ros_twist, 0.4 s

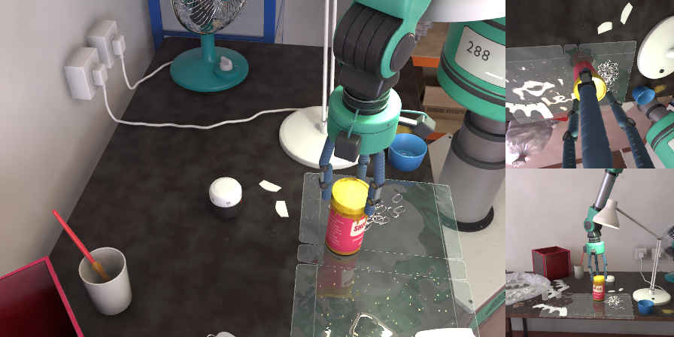R 628 76 138, -9 -3 -100, -9 -100 4, 70. Camera 1130 454 756, -44 -58 -68, -79 61 0

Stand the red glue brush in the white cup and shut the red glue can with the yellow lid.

twist: {linear: {x: -0.004, y: -0.004, z: -0.003}, angular: {x: 0.00, y: 0.00, z: 0.00}}
gripper: {position: 0.061}
